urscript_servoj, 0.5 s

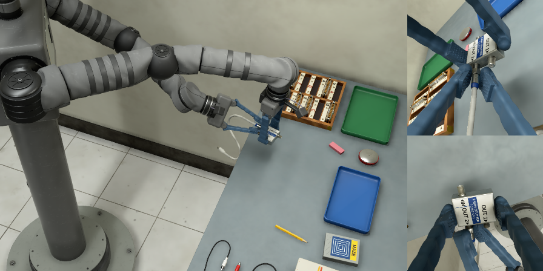R joints 90 -17 103 34 48 103 -3, 718 -220 925, -3 2 -100, -72 -70 1, 54. L joints 53 -1 -74 73 4 -59 -151, 701 -181 912, 87 -35 -34, -47 -42 -78, 10. Camera 243 -1366 2241, 15 66 -74, 98 -21 2
servoj([1.5709, -0.2995, 1.7910, 0.5943, 0.8413, 1.7892, -0.0443]) # right
rq_move(145) # right
servoj([0.9163, -0.0177, -1.2861, 1.2814, 0.0682, -1.0336, -2.6364]) # left
rq_move(233) # left

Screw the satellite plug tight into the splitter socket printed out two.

servoj([1.5738, -0.2982, 1.7952, 0.5985, 0.8450, 1.7906, -0.0502]) # right
rq_move(165) # right
servoj([0.9368, -0.0645, -1.5308, 1.1281, -0.4077, -1.1281, -2.6448]) # left
rq_move(240) # left
